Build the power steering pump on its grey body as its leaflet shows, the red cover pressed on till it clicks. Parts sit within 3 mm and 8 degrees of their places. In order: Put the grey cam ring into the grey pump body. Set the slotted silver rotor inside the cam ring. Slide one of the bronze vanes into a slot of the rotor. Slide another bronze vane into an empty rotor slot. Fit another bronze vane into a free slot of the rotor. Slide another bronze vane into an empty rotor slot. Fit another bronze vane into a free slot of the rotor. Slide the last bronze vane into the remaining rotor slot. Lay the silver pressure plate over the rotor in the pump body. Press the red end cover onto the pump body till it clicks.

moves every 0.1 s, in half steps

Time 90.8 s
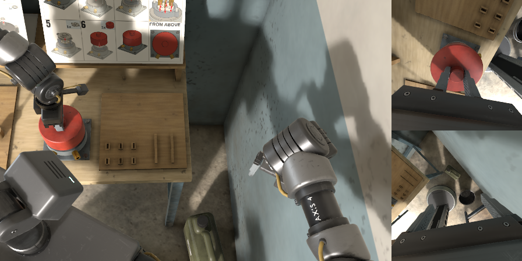C565 R566720321500600500590500456110e568645257 L428775378500600500515500401031e379677402

L500508500
L498508499
L498510499
L500508500
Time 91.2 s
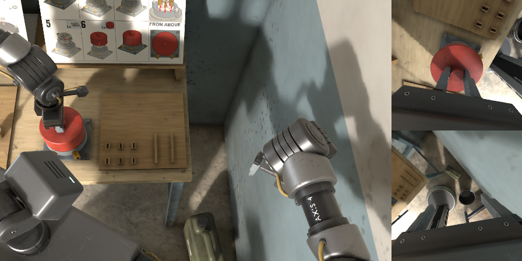C565 R566720321500600500590500456110e568645257 L428777379500600500516500401031e380679403

hold
L500502500
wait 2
L500504500
L500508500
L500510500
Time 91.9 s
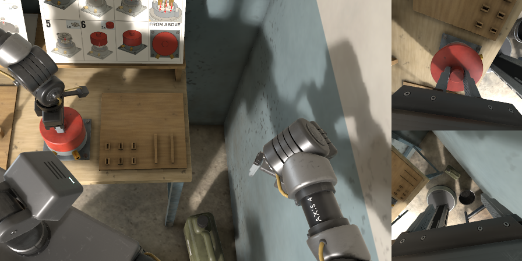C565 R566720321500600500590500456110e568645257 L428777379500600500516500401031e380680404

L500514500
L500516500
L500520500
L500522500
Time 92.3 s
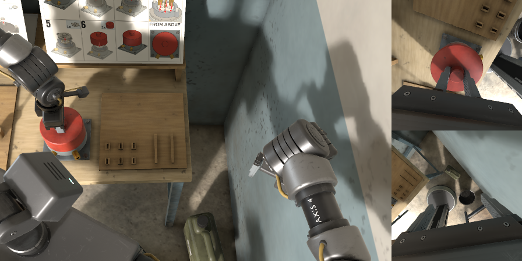C565 R566720320500600500590500456110e568645257 L428778379500600500516500401031e380680404

L500522500
L498524499
hold
hold
hold
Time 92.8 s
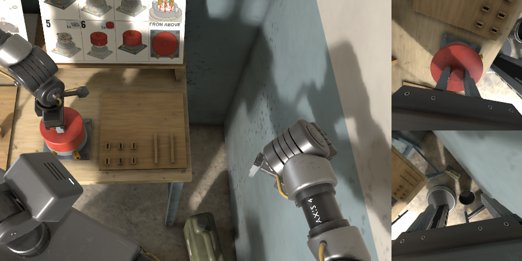C565 R567720320500600500590500456110e568645257 L428778379500600500516500401031e380680404

L500516500
L500510500e507502499
L500504500e506496497
L500500500
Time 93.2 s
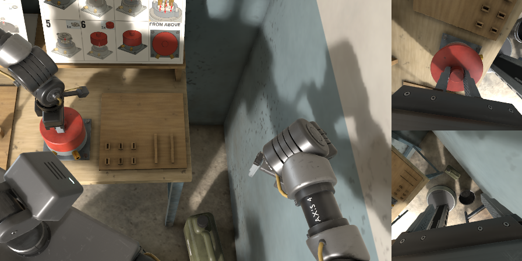C565 R566720321500600500590500456110e568645257 L428778379500600500516500401031e380679403

L500496500
L500494500
hold
hold
L500498500500500500500
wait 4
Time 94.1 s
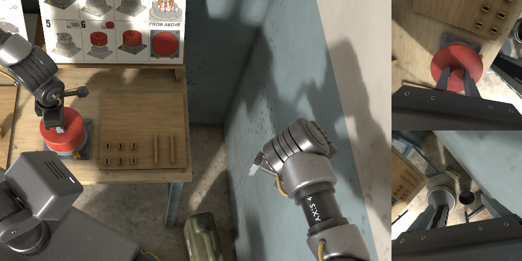C565 R566720321500600500590500456110e568645257 L428778379500600500516500401031e380679403

hold
hold
hold
L500500500500500500529
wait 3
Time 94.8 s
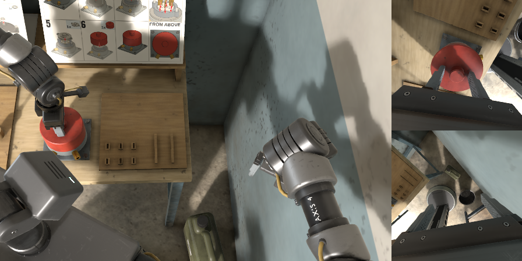C565 R566720321500600500590500456110e568645257 L428778379500600500516500401060e380679403

hold
hold
L500496500
L498486499
L498472499
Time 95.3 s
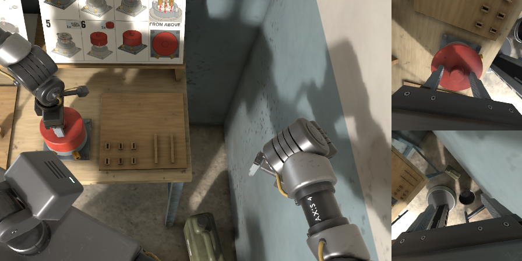C565 R567720321500600500590500456110e568645257 L428776379500600500516500401060e380678403

L501452498
L501438498
L500432500
L498436499
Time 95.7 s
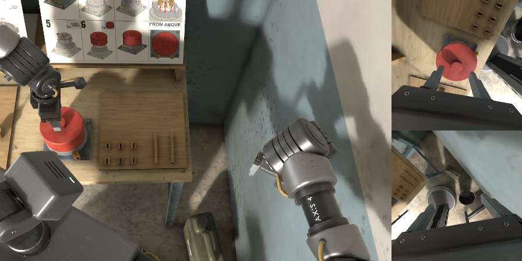C565 R567720321500600500590500456110e568645257 L428764378500600500516500401060e375670398

L500450500e482464474
L500470500e491476484
L500486500e495488493
hold
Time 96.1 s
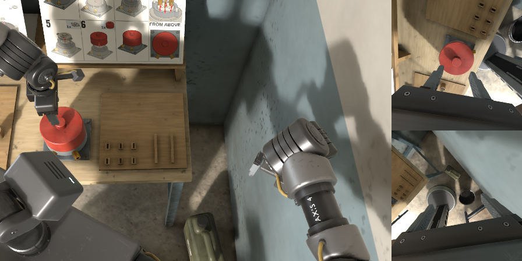C565 R566720321500600500590500456110e568645257 L428757378500600500516500401060e373664394

hold
hold
hold
hold
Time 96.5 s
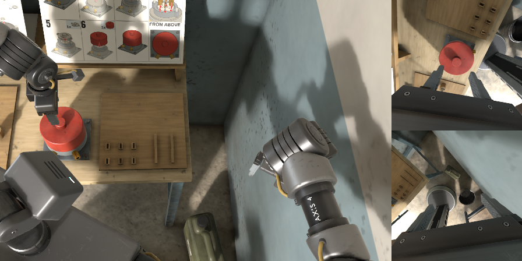C565 R566720321500600500590500456110e568645257 L428757378500600500516500401060e372664394

hold
hold
hold
hold
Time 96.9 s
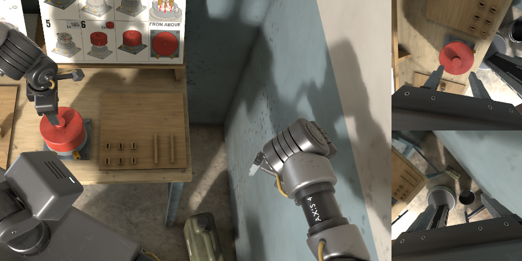C565 R567720321500600500590500456110e568645257 L428757378500600500516500401060e373664394

done
